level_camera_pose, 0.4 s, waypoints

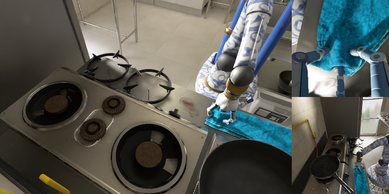R 341 699 454, 0 100 -1, -49 -1 -87, 53, tips 0 -37 146, 29 17 145, -29 17 145. Base. Camera 717, 0 78 63, 100 0 0
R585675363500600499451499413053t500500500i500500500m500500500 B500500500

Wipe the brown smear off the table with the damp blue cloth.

R585675363500600499451499413000t500531490i466480485m533481486
